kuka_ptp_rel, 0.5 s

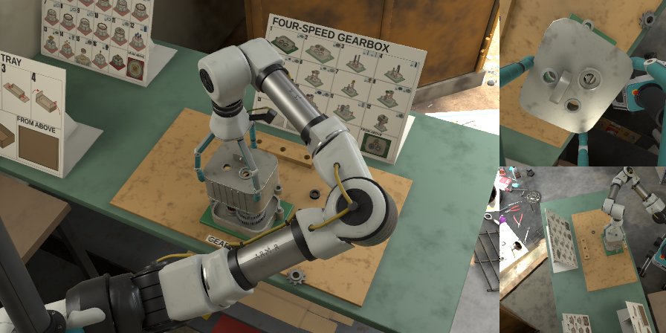R joints 43 117 -7 112 -60 99 60, 386 -417 191, -1 -1 -100, -73 68 0, 144, tips 0 -79 199, 66 40 200, -67 40 200. Torso joints 144. Base. Camera -397 -290 1157, 63 -13 -77, -27 -96 -7

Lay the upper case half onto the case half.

PTP_REL {A1 1.54, A2 -1.38, A3 -3.04, A4 1.82, A5 -1.93, A6 -1.46, A7 0.81}
GRIP(129.5)
SET_index({index_x 0.4, index_y -1.1, index_z -0.7})
